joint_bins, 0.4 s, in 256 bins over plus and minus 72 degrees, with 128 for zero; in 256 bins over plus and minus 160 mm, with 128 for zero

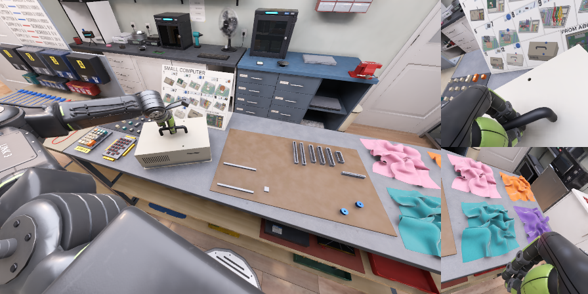R joints 131 105 -113 129 -119 90 -124, 349 -469 219, 0 0 -100, 82 -57 0, 0, tips 15 43 123, 24 50 125, 6 51 126, -10 41 60, -21 40 55. L joints 116 86 -124 117 54 -74 85, 425 455 130, 1 -8 -100, -69 -72 5, 0, tips 16 -48 121, 23 -53 125, 6 -47 123, -10 -43 56, -22 -42 51. Torso joints 464. Base. Head 28 48. Camera 91 38 572, 59 31 -74, 47 -88 0

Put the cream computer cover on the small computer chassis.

128 128 128 128 128 128 128 0 128 128 128 128 128 128 129 128 128 128 128 128 128 128 128 126 128 127 128 126 130 129 0 128 128 128 128 128 129 128 128 128 128 128 128 128 128 128 128 128 128 128 128 128
